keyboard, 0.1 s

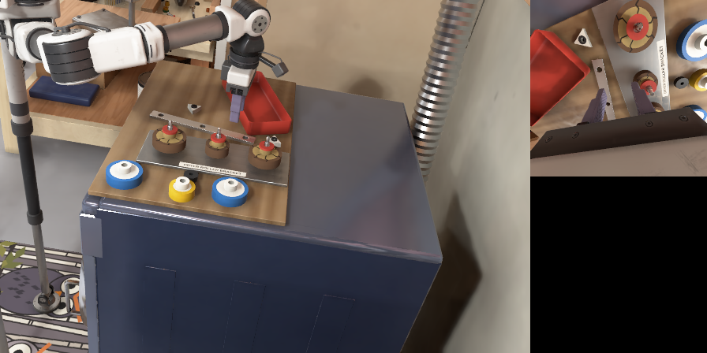R 32 657 1135, -1 100 1, -17 1 -99, 45. Base. Camera 773, 9 59 80, 99 -15 0

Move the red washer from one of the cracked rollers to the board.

> d17 r4 s15 q1
